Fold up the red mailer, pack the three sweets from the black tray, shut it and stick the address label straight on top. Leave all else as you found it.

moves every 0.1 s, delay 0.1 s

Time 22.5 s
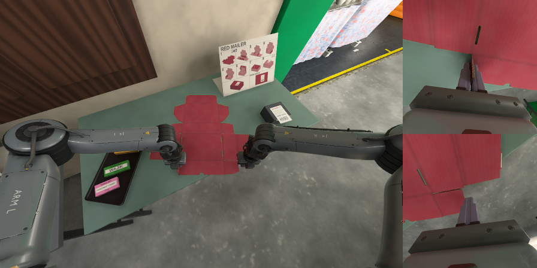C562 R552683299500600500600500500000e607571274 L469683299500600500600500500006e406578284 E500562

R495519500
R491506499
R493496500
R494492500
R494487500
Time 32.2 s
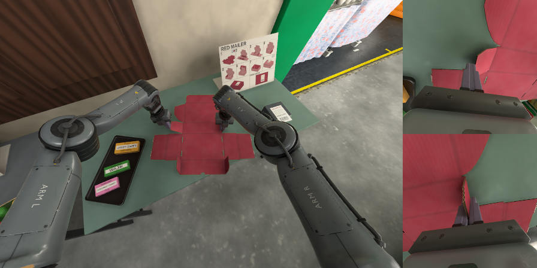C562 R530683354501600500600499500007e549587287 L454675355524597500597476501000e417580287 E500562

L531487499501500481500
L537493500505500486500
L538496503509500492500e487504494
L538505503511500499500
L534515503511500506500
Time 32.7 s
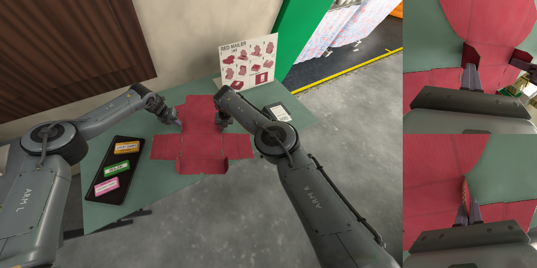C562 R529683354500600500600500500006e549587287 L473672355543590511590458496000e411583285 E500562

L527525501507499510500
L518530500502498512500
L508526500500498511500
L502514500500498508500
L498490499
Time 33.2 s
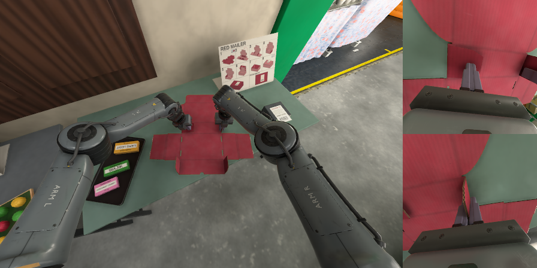C562 R529683354500600500600500500006e548587287 L482684356525595517597475496000e426587287 E500562

L497467499500499501500
L497454500499497499500
R498503499500500500540 L499455496498493498500
R498503499500500500540 L505468484498488497500
R498503499500500501540 L509483472497485496500
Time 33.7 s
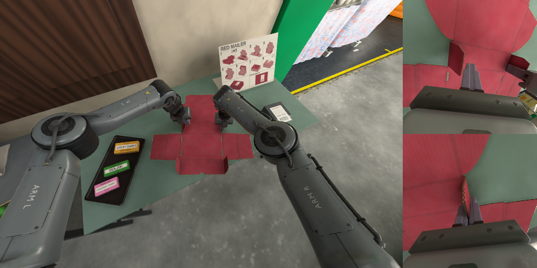C562 R529683354501600500600499500006e548587287 L482664353525595518596473507000e417577287 E500562

R499503498500500501540 L513495464497484495500
R499500499500500500540 L515503460497483495500e480507493
R499483501500501500540 L515506459497483496500
R499469501501504500540 L515506461497483496500
R501474502501510500539 L516506462497483495500
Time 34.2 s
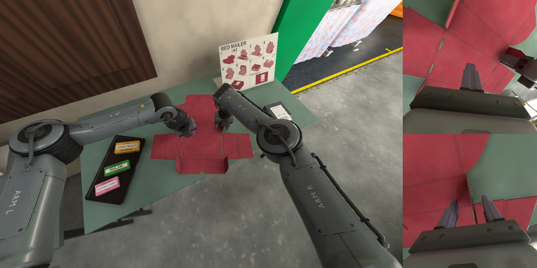C562 R529677354500600500600500498069e552582288 L489664332526594522586467539000e407581284 E500562

R501487500500515501500 L516507460497483495500
R499495498500518501500 L513508459497483495500
R500495500501518501500 L514506460497483495500
R500494501501518501500 L515506461497483495500e505509500
R500494501501518501500 L516506461497483495500e509510501
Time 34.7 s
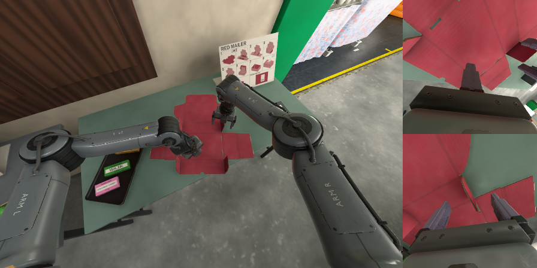C562 R529671354499600502594502466094e557580288 L497668310528593526565462565000e406588282 E500562

R500494500500518501500 L515506460497483496500
R500494500500518501500 L515507460496483496500
R500494500501518501500 L515507461497483495500
R500494500501518501500 L517507462497483495500
R500494500501518501500e505493500 L524509470497483495500e534509507
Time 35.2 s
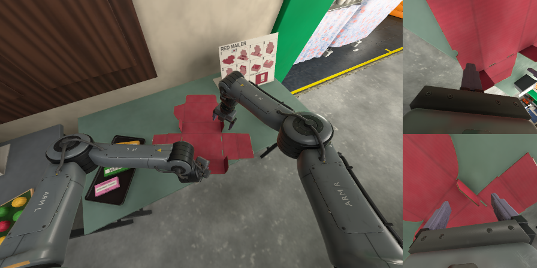C562 R529668355498600504576504436094e561579288 L506671288527592530537462585000e416597283 E500562

R500494501501518500500e504492501 L532511480497483496500e545500509
R501494502501518500500e504494500 L537512491497483496500e548503506
R500494501500518501500e503494499 L539512498497483496500
R500494500500518501500e503495499 L535512499497485496500
R500493500501518501500e505494500 L529509499498488496500
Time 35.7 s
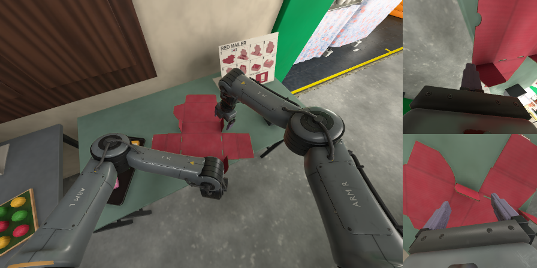C562 R529664355499600506550506413094e563574289 L525677282524591533506465594000e440600285 E500562

R500494501501518501500e504494500 L516505501499493498500
R500495501501518501500e503496501 L505503500
R500497502501518501500
R500500504501518501500
R502503504500518501500
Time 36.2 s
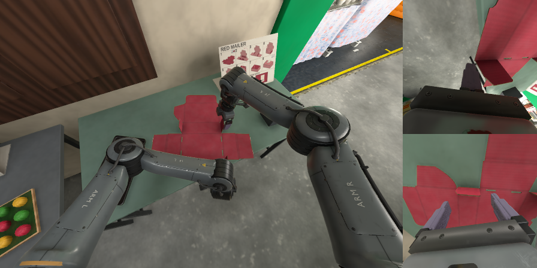C562 R529663356499600508517508402094e564575289 L529680282524591533500466594000e444603283 E500562

R501503503500516501500
R501503502501510500500
hold
hold
hold
R500521500502500500500 L501499504
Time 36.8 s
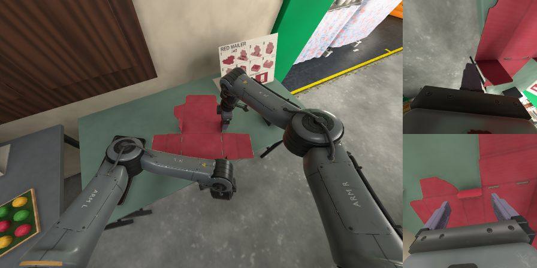C562 R529664357500600509501509400094e563577289 L529680282524591533500466594000e444603283 E500562

R501541501504500500500 L502499508
R502545500504500500500 L501500508
R501538501504500500500 L500500507
R500526502503500500500 L500500507
R500514501 L500499507
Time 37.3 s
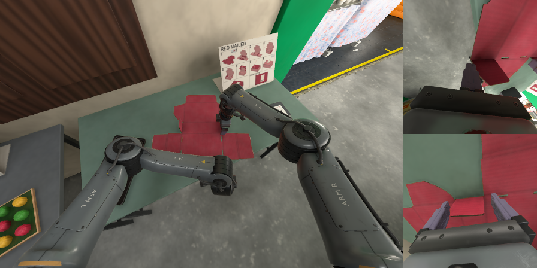C562 R530683357500599515501515401094e563588287 L530680286524591533500466594000e443602284 E500562

R500506501 L500492510502500499500
L499485513504500500500
L498484516507500500500
L499484520509499500500
L498486523511499500500
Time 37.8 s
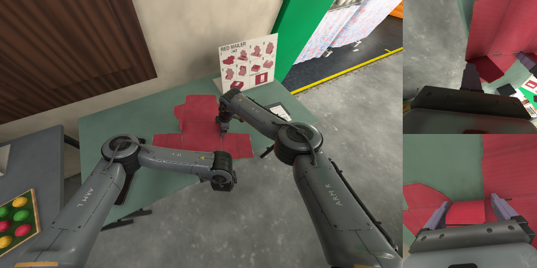C562 R530685358500599515500515401093e562589287 L530674292525589539500460591000e443598285 E500562

L498488525512500500500
L497491526513500501500
L497493526514499501500
L497496524515499501500
L497498524515499501500
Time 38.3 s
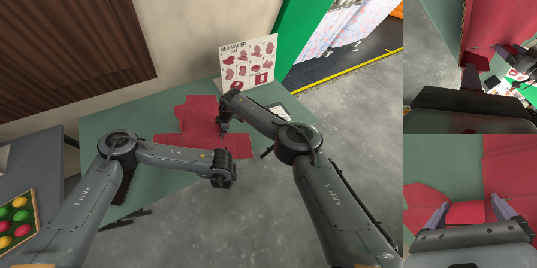C562 R530685358500599515500515401093e562589287 L530668304525577558499440580000e443594286 E500562

R500500497500500500500 L496502523514500501500
R500495496498500500500 L496505520512500501500
R500483494496500500500 L497506512
R500472491495499500500 L497505505502500501500
R500472485496499500500
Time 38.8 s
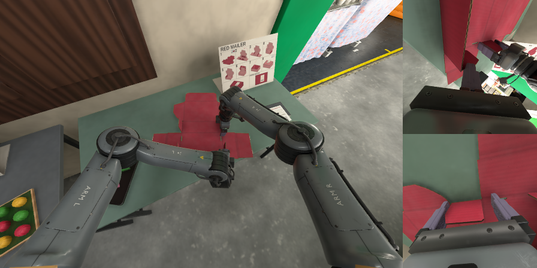C562 R530679356500599511500511401094e563585288 L529667314525565572499426567000e443592287 E500562

R499478479496500500488e521483500
R500483475e521482500 L499505497e503500500
R500486473497500500500e520482499 Le504499500
R500491473496500500500e515483500
R499496472495500500500e511487499
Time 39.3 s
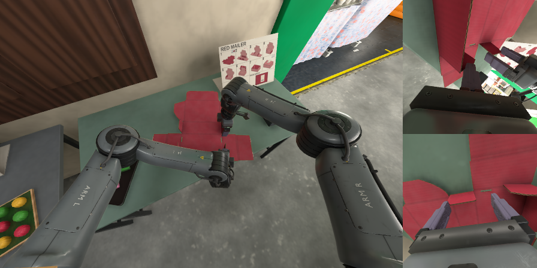C562 R530666347500600508501508400084e575573287 L529666313524564573500425566000e444591287 E500562

R499501470494500500500e510494499
R500506468494500500500e509496498 Le500502500
R500511467494500500500e508495498
R500515469493500500500
R500517477
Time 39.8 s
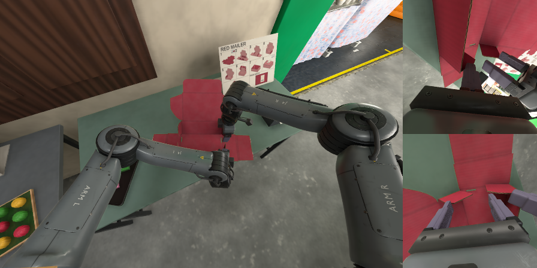C562 R529664334500600505500505400082e582568286 L529667314524565572500425567000e444591287 E500562

R500519485495500500478 L499502497
L498493488
R500518493 L494483480499502502500
R500519491 L479481487500507504500
R501520490 L463485499501511506500e459468507
